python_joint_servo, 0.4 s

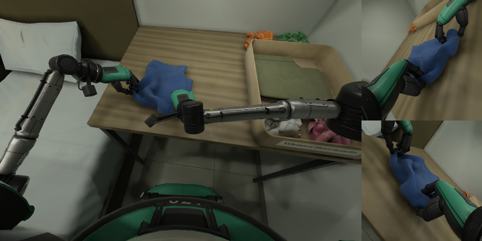R joints 76 30 -100 119 13 -76 89, 443 31 799, 20 5 -98, 95 23 20, 30, tips 16 28 123, 21 72 125, 4 74 125, -13 71 122, -27 73 109. L joints 20 40 -8 106 68 -71 -34, 504 217 822, 8 -10 -99, -61 78 -13, 2, tips 16 -44 121, 22 -60 126, 5 -61 126, -12 -53 122, -27 -54 109. Torso joints 221. Base. Head 2 52. Camera 137 3 1254, 49 3 -87, 4 -100 -1
right.servo_j([1.324, 0.522, -1.743, 2.075, 0.221, -1.332, 1.552])
right.gripper.move(0.030)
right.move_thumb(0.016, 0.028, 0.123)
right.move_index(0.021, 0.072, 0.125)
right.move_middle(0.004, 0.074, 0.125)
right.move_ring(-0.013, 0.071, 0.122)
right.move_little(-0.027, 0.073, 0.109)
left.servo_j([0.350, 0.695, -0.147, 1.855, 1.185, -1.239, -0.602])
left.gripper.move(0.002)
left.move_thumb(0.016, -0.044, 0.121)
left.move_index(0.022, -0.060, 0.126)
left.move_middle(0.005, -0.061, 0.126)
left.move_ring(-0.012, -0.053, 0.122)
left.move_little(-0.027, -0.054, 0.109)
torso.move(0.221)
base.move(0.000, 0.000, 0.000)
head.move(0.041, 0.904)

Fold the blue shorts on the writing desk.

right.servo_j([1.322, 0.520, -1.743, 2.068, 0.220, -1.327, 1.551])
right.gripper.move(0.010)
right.move_thumb(0.017, 0.038, 0.121)
right.move_index(0.021, 0.062, 0.123)
right.move_middle(0.004, 0.068, 0.124)
right.move_ring(-0.013, 0.065, 0.122)
right.move_little(-0.027, 0.067, 0.109)
left.servo_j([0.351, 0.695, -0.147, 1.855, 1.184, -1.240, -0.601])
left.gripper.move(0.000)
left.move_thumb(0.020, -0.071, 0.106)
left.move_index(0.020, -0.039, 0.117)
left.move_middle(0.005, -0.047, 0.120)
left.move_ring(-0.012, -0.053, 0.121)
